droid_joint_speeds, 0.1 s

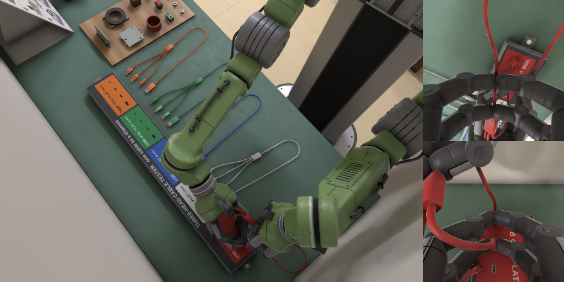R joints -2 13 46 23 83 -89 26, 621 26 68, 16 82 -55, 98 -19 0, 0, tips 18 -3 143, 18 6 144, -18 8 145, -18 -8 146. L joints -11 13 53 45 139 136 -30, 586 57 133, 3 -17 -98, 99 12 1, 0, tips 19 8 131, 18 -4 131, -18 -6 132, -18 7 132. Torso joints 721. Base. Camera 782 -5 980, -32 -17 -93, -61 79 6

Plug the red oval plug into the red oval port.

[0.01, 0.08, -0.09, -0.04, 0.00, 0.02, -0.05, 1.00, 0.000, 0.000, 0.000, 0.000, 0.000, 0.000, 0.000, 0.000, 0.000, 0.000, 0.000, 0.000, 0.00, 0.00, 0.00, 0.00, 0.00, 0.00, 0.00, 1.00, 0.000, 0.000, 0.000, 0.000, 0.000, 0.000, 0.000, 0.000, 0.000, 0.000, 0.000, 0.000, 0.000, 0.000, 0.000, 0.00]
